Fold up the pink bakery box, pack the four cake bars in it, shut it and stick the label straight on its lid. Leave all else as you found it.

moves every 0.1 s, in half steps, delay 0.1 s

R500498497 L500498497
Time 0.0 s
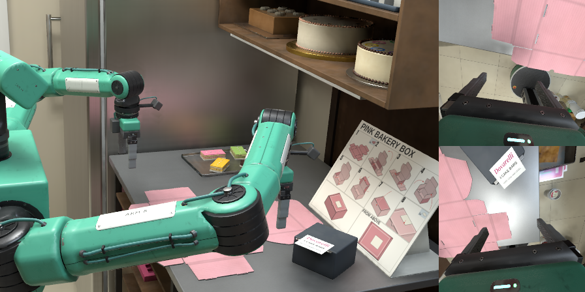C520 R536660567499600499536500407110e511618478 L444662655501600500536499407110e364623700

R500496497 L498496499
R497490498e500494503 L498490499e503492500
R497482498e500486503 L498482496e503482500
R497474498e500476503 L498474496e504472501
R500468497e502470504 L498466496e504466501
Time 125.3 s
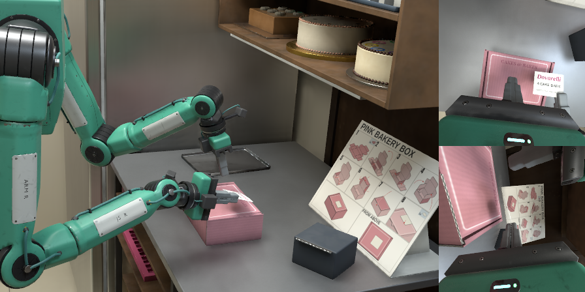C520 R518668610584523548520403511000e405665519 L514665638525596509533500406000e423657665

R461522561499502502500 L520510463497500505500
R471520548499500502500 L515506474
R484510525 L505502487
L498498495500502500500
hold
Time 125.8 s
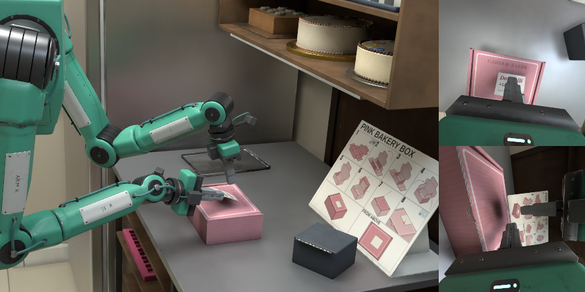C520 R511672622585524547521403512000e393665536 L518667632522597507533500406000e428655659

hold
hold
hold
R499498497
hold
hold
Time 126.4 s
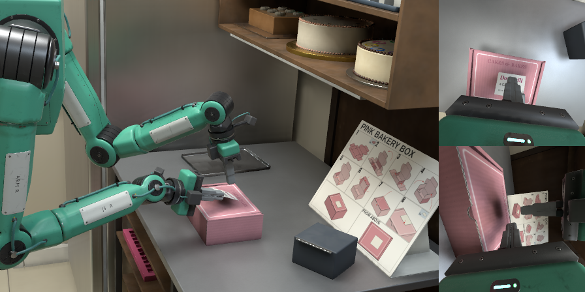C520 R511672621585524547521403512000e393665535 L518667632522597507532500405000e428655660

hold
R498508499 L500514500499498506500
R498516499 L500528500497498514500
R499520497 L501534498496500516500
R501520498 L501532498494500515500
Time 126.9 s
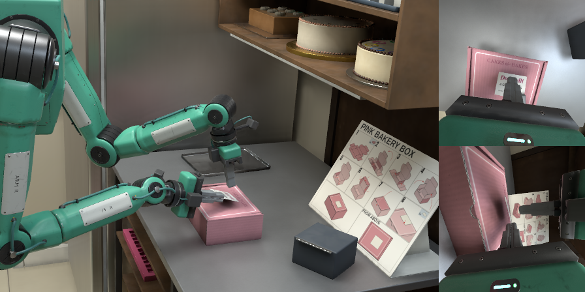C520 R511674621585524547521403512000e393665536 L518670632517598506533500406000e429655659

R501520498500498500500 L501534498494500515500
R498518499 L500532500494500515500
R498512499 L498528499496500511500
R498504499 L498522499498500508500
L498518499497500505500
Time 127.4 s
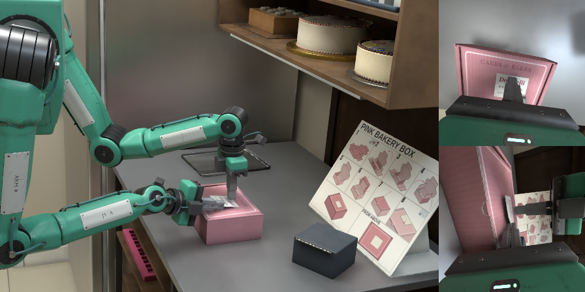C520 R511679621584524548521403512000e393664536 L518679631503600501533500406000e431654657

L500516500498500503500
L497512501
hold
hold
R498496499500500500510
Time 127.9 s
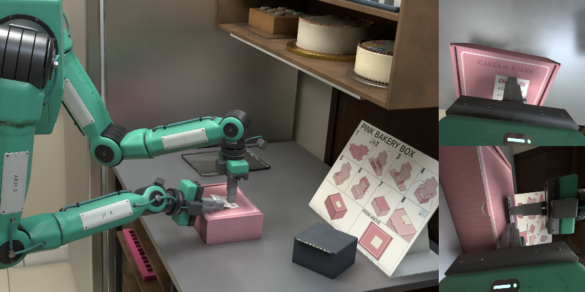C520 R511679621584524548521403512000e393664536 L518681631501600500533500406000e432653656

R497494498500500500509
R491498495
R485500489
R477500485
R472500480
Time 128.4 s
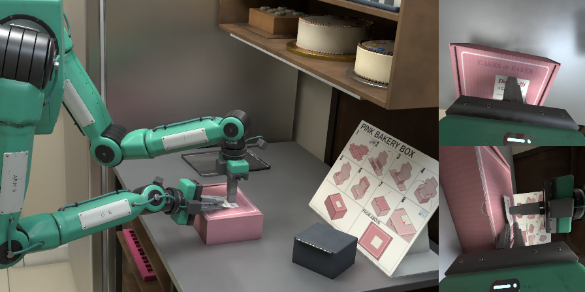C520 R510678620585524548521403512008e392664535 L518681631501600500533500406000e432653656

R475500479
R477500480
R482508488 L498508499
R488516493 L500506500
R493516496
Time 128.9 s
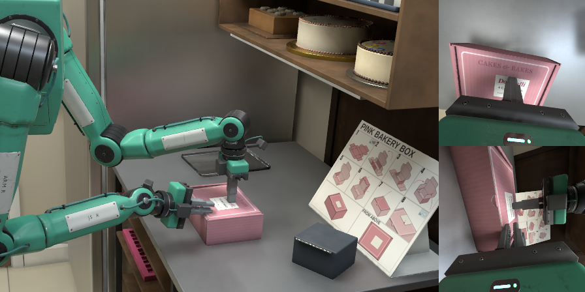C520 R504678616585523548520403512007e386663531 L518681631501600500533500406000e432653656

hold
hold
R497518498 L497504501
R501522498 L494502503
R501522498 L485500523
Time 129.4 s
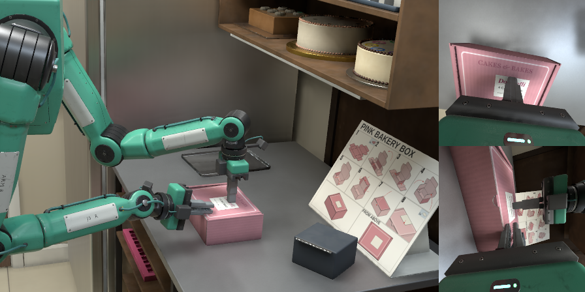C520 R504679616585522548519402511006e384663532 L518681631501600500533500406000e432653656

R503522499 L480500539
L495500509
L514502459
L525500431
L520500431
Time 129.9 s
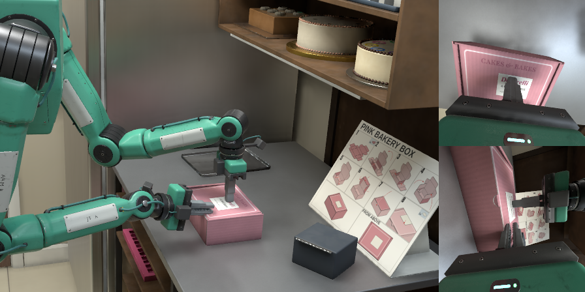C520 R505679616585522548519402511006e385663533 L518681630501600501533500406000e431654657

L497502452
L472502480
L464502519499500502500
L469502551
L475502569
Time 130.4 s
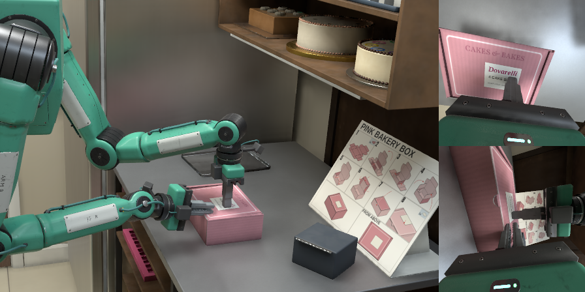C520 R505679616585521548519402511006e384663533 L514681625500600500533500406000e431654652

L474502568
L468502537
L467504502
L485504466
L505502441
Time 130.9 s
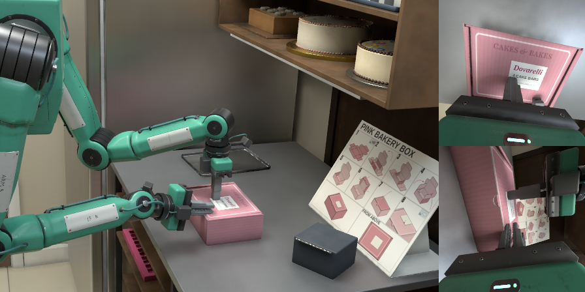C520 R505679616585522548519402511006e385663533 L507681635501600500533500406000e423658659

L520502427
L525502431
L515502456
hold
L502502497
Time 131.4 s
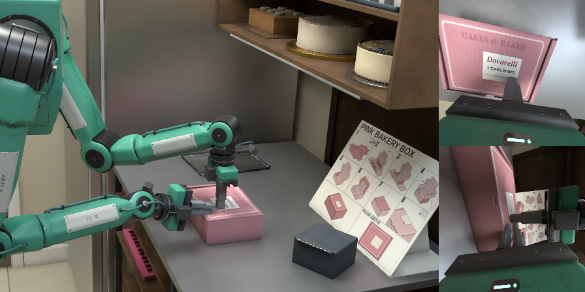C520 R505679616585521548519402511006e384663533 L511681621500600501533501406000e428656650

hold
R497516501 L503498499499500497500
R488490498e500500488 L506472501502500488500e498502512
R482460492 L506444506506500476500
R486434476498500503500 L498428512510500469500
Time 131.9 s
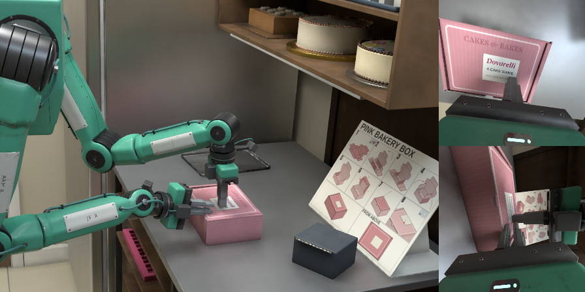C520 R504678615585524548520403512008e384663532 L512678621506600502533500406000e428656651

R496422459499500502500 L487430523510500469540
R515442437497500505500 L478446540509500475540
R530464423496500507540 L467464559507500483540
R537476418496500507540 L460476572504500489537
R535478417496500507540 L454482578503500490500
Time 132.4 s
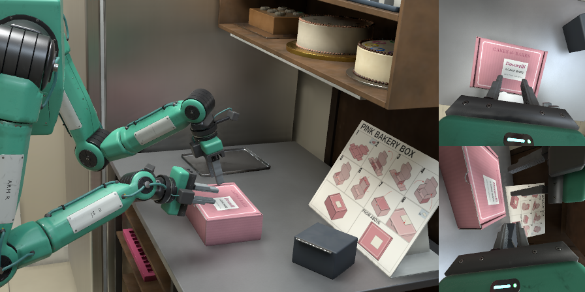C520 R507663600584528547525404514029e393663514 L507664631528596510533500406052e421658660

R533478416496500507520 L450484582503500490500
R531480421496500507500 L449486579503500490500
R521486450 L451486580504500493500
L452486581504500493500e443498565
L451486583502500492500e438494566
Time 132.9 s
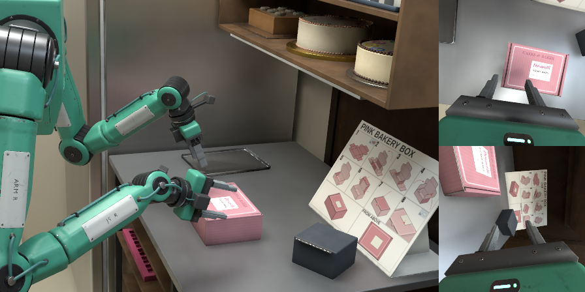C520 R515659582582534546530406517060e406658492 L495660652536593513533500406060e406661675

L454488575502500492500
L470492545503500495500
L489496515
R499500497
hold
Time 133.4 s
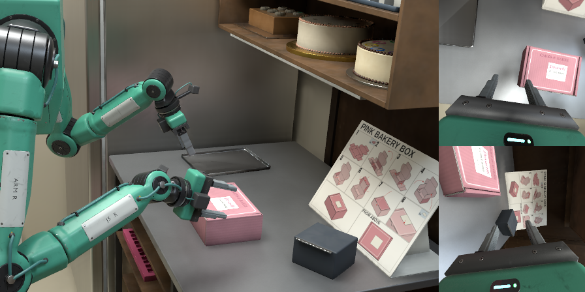C520 R514659583582534546530406517060e406658492 L487658665540590514533500406060e394660687

hold
hold
R496498500 L496500500
R496498500
L497500501
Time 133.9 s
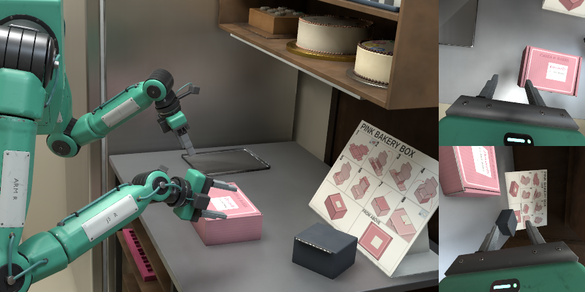C520 R514659583582534546530406517060e406658492 L487658665540591514533500406060e394660687

hold
hold
hold
hold
hold
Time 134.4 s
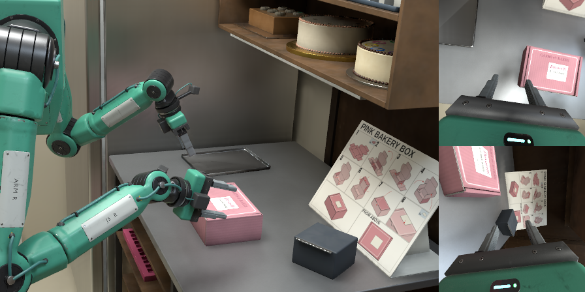C520 R514659583582534546530406517060e405658492 L487658665540591514533500406060e394660687

hold
hold
hold
hold
hold
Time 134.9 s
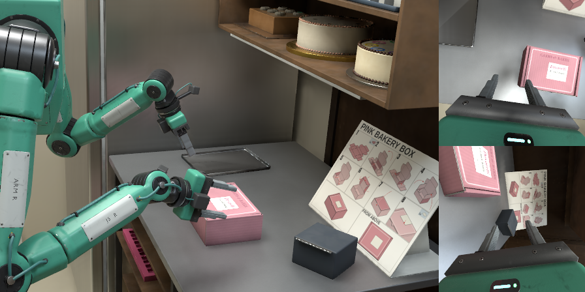C520 R514659583582534546530406517060e405658492 L487658665540591514533500406060e394660687

done
